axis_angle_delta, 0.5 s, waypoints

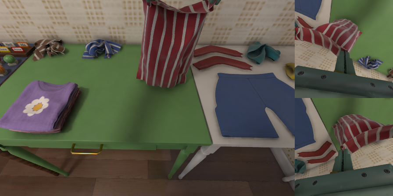R 616 -174 1146, 33 19 -92, 6 97 22, 2. L 613 -7 1152, 34 -20 -92, -5 97 -23, 2. Base. Head 0 50. Camera 197 0 1247, 64 0 -77, 0 -100 0

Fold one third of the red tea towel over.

right gripper: 0.0
left position: 0.0 0.0 0.0; rotation: 0.23 -0.31 -0.92 0.1; gripper: 0.0
base: 0.0 0.0 0.0
